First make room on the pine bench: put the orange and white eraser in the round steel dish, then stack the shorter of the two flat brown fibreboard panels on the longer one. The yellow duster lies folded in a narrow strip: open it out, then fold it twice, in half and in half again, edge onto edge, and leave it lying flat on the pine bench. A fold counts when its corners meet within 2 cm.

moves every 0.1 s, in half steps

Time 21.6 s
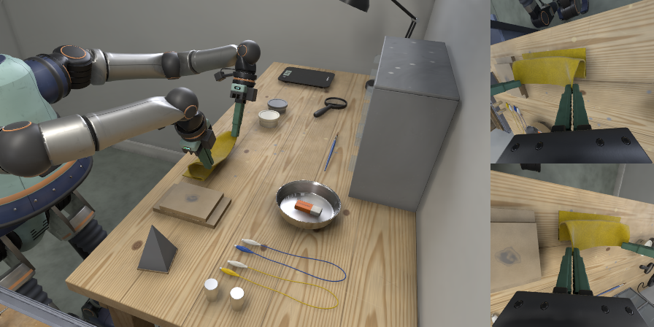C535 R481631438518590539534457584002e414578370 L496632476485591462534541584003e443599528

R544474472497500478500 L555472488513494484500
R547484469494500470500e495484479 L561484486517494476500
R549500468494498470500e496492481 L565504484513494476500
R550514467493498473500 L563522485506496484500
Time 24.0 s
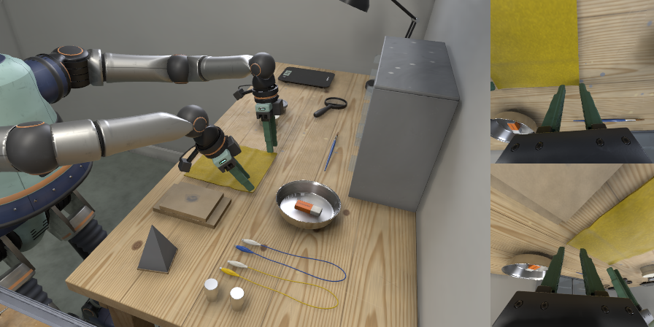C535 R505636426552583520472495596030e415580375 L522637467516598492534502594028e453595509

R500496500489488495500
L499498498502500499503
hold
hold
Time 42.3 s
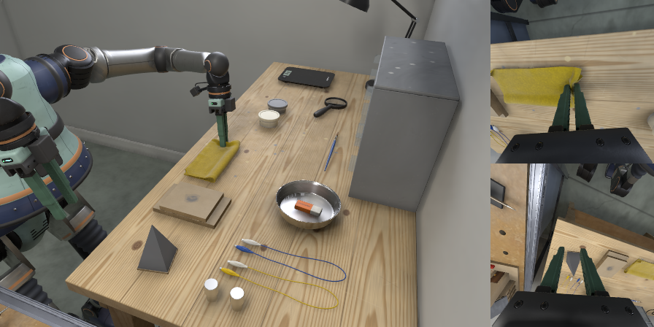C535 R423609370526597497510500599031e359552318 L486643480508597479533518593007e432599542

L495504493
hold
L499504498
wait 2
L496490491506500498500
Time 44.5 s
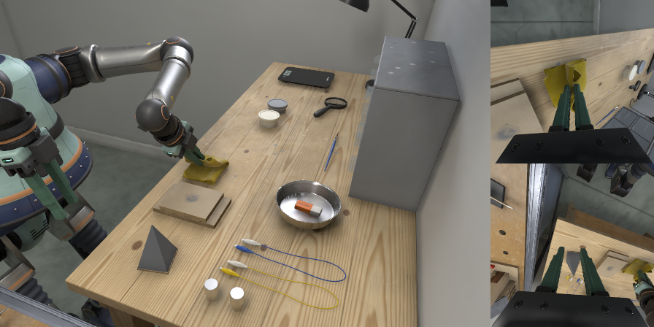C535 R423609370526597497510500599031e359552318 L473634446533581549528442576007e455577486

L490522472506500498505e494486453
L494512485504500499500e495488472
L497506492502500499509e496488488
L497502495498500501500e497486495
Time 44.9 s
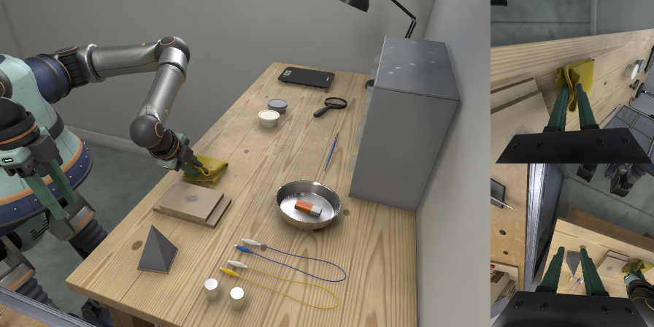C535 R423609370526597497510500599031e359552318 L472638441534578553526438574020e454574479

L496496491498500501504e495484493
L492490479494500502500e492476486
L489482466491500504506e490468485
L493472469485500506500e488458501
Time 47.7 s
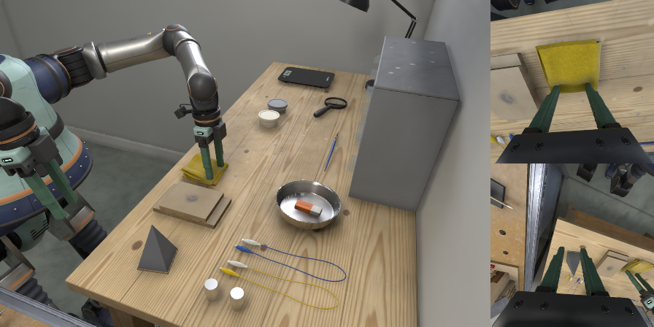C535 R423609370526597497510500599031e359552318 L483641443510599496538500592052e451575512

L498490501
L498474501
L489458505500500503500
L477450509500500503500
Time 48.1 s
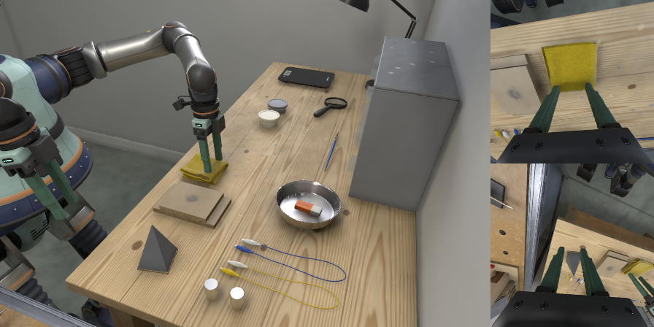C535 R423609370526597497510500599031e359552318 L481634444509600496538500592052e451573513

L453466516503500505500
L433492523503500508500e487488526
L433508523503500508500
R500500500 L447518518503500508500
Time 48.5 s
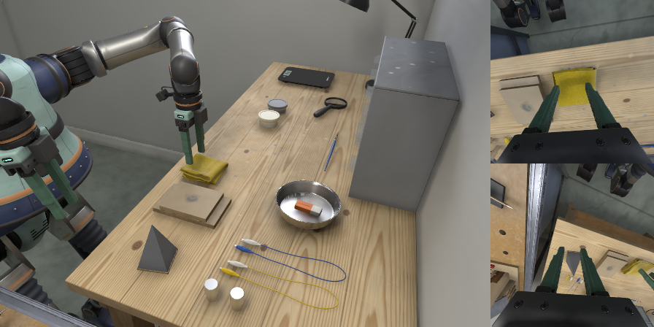C535 R423609370526597497510500599031e359552318 L468633448505600498539500592052e448571518

L470530509
L488538504
L496538501
L498532501
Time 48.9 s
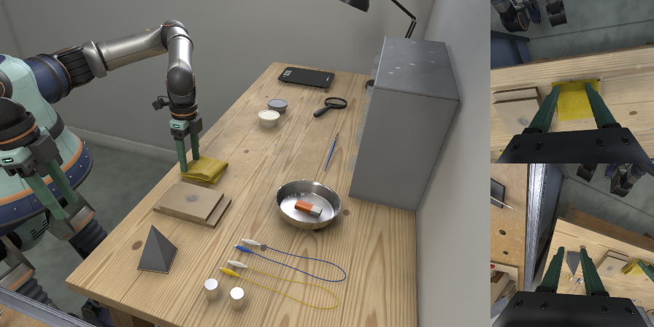C535 R423609370526597497510500599031e359552318 L466640449503600499538500592052e448574519

L500520500
hold
hold
L500492500
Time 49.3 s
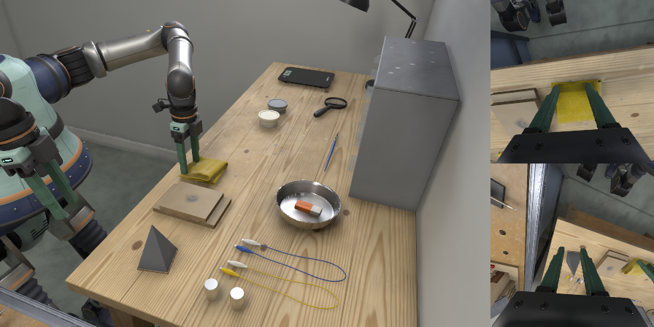C535 R423609370526597497510500599031e359552318 L466641449503600499538500592052e448575519

L500474500
L501456502
L503440505
L505428511e489468508
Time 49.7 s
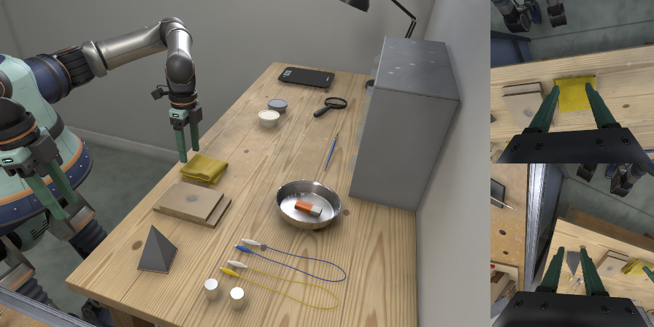C535 R423609370526597497510500599031e359552318 L466631450503600498539500592052e447572520

L507424517
L509424523
L511430526
L509444520
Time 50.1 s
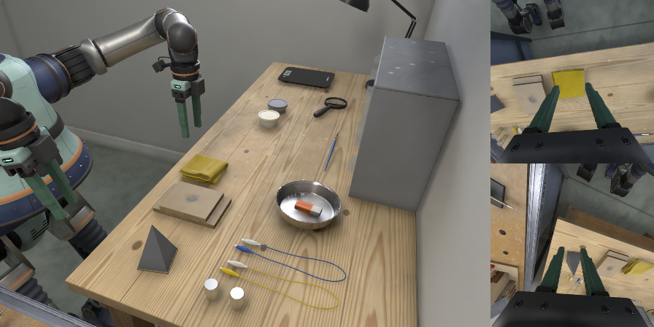C535 R423609370526597497510500599031e359552318 L468615455503600498539501592052e444566523

L508460514
L505480507
hold
L500500500
hold
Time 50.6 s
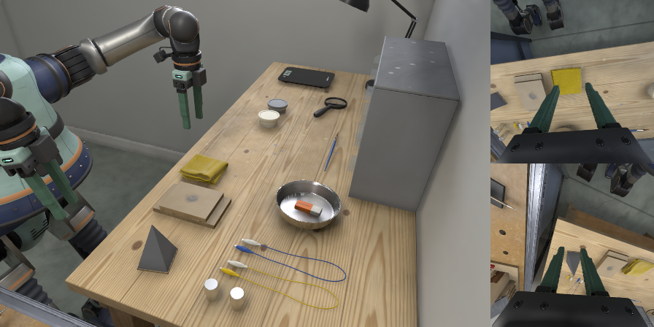C535 R423609370526597497510500599031e359552318 L468611456503600498539500592052e443565523

L499502498502500499500
L495516493505500497500
L491532487508500497500
L487550478512500496500
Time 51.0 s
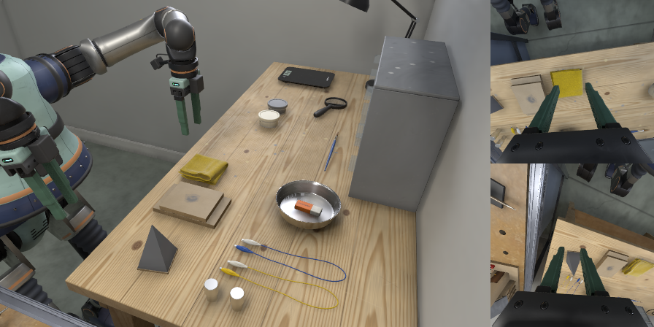C535 R423609370526597497510500599031e359552318 L467615454505600503538496592052e445565521

L485562472517500493500e519498455
L481568469519500492500e521498446
L482566471516498491500e521504446
L488558479511498495500
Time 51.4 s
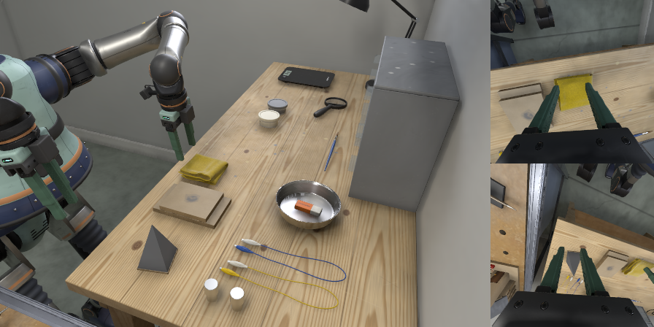C535 R423609370526597497510500599031e359552318 L464630448510598516537481591052e449565510

L492548489506500498500
L497542495
L499538498
L497536500
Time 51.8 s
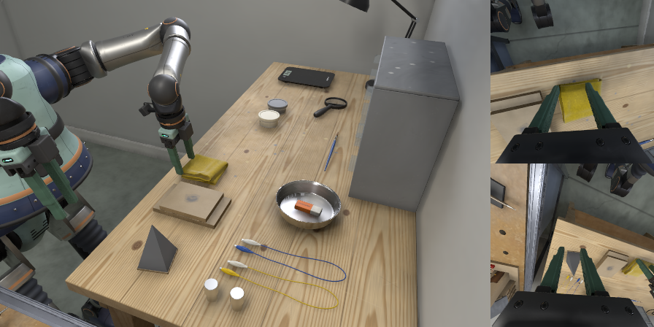C535 R423609370526597497510500599031e359552318 L463639447511598518537479591052e452569506

L499530498
L500518500
hold
hold
hold
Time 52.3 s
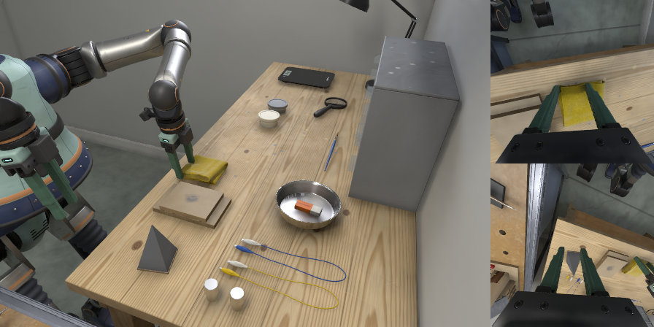C535 R423609370526597497510500599031e359552318 L463642447511598517537480591051e452571506

hold
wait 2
L500490500
L501472502
L502450503
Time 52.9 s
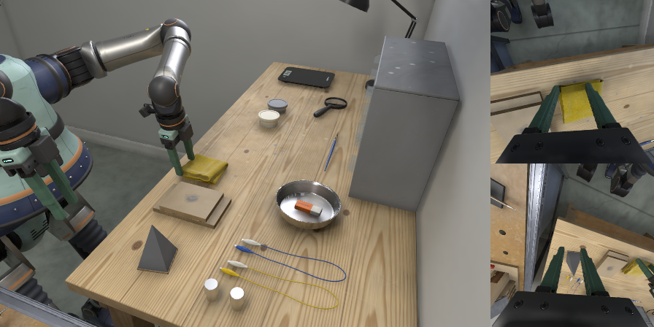C535 R423609370526597497510500599031e359552318 L463638447511598517537480591052e452570507

L503434505500500500503e489466508
L508426514496500501500
L510424525491500504506
L513426532487500506500
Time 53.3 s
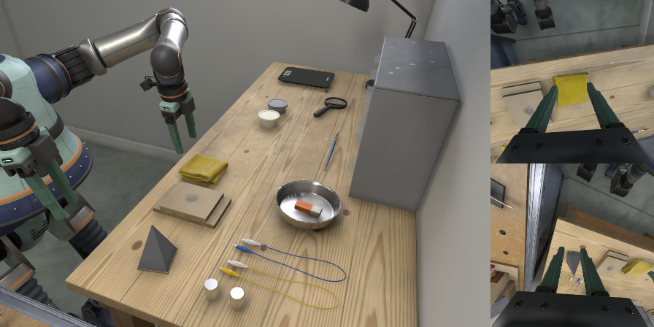C535 R423609370526597497510500599031e359552318 L464624450510599514537484591058e448564512

L513432532487500506500
L511444526491500504500
L509462520492500503500
L505482511
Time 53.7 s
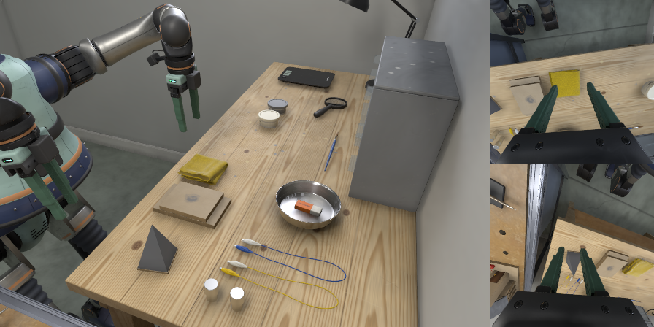C535 R423609370526597497510500599031e359552318 L467611456506600505538493592058e444563521

L502494503
hold
hold
hold
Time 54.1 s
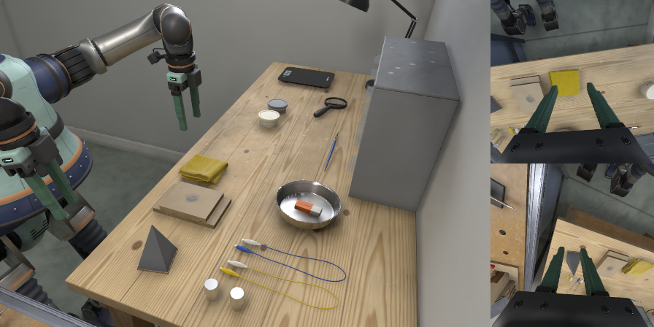C535 R423609370526597497510500599031e359552318 L467611456506600505538493592058e444563521

hold
hold
hold
hold
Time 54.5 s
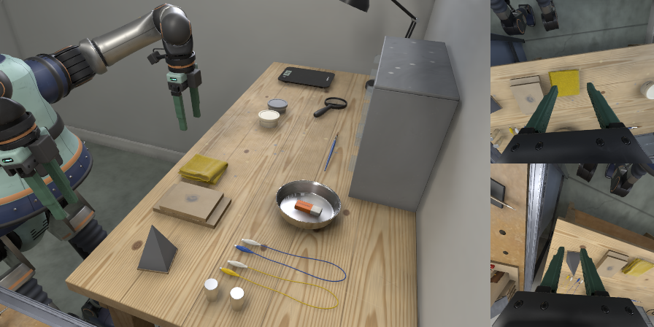C535 R423609370526597497510500599031e359552318 L467611456506600505538493592058e444563521

hold
hold
hold
hold
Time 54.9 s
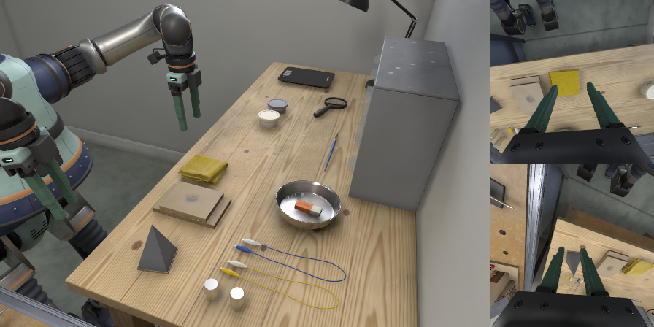C535 R423609370526597497510500599031e359552318 L467611456506600505538493592058e444563521

done
